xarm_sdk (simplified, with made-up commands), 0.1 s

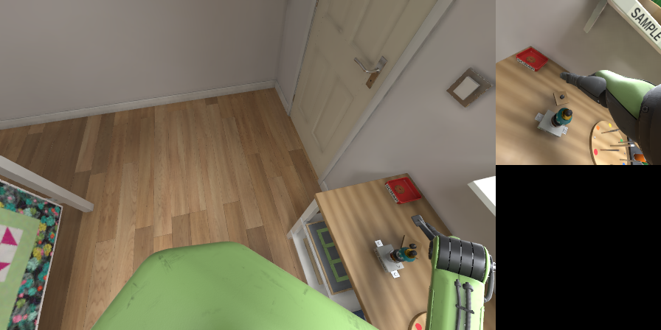R 429 -352 178, 0 0 -100, 67 -74 0, 26, tips 76 77 92, 20 126 113, 3 110 125, -17 118 116. Base. Camera 108 34 789, 44 26 -86, 51 -86 0
arm.set_servo_cartesian([428.8, -352.2, 178.1, 180.0, -0.1, 42.2])
arm.set_gripper_position(232)
arm.move_thumb(75.6, 77.0, 92.0)
arm.move_index(20.5, 126.2, 113.3)
arm.move_middle(3.2, 110.2, 124.9)
arm.move_ring(-16.5, 118.5, 115.8)
base.move(0.0, 0.0, 0.0)

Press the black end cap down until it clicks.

arm.set_servo_cartesian([428.9, -352.2, 178.1, 180.1, -0.2, 42.3])
arm.set_gripper_position(522)
arm.move_thumb(23.4, -7.2, 124.4)
arm.move_index(15.3, 105.3, 123.5)
arm.move_middle(5.7, 43.4, 75.6)
arm.move_ring(-10.2, 40.2, 72.9)
base.move(-0.1, 0.0, 0.0)
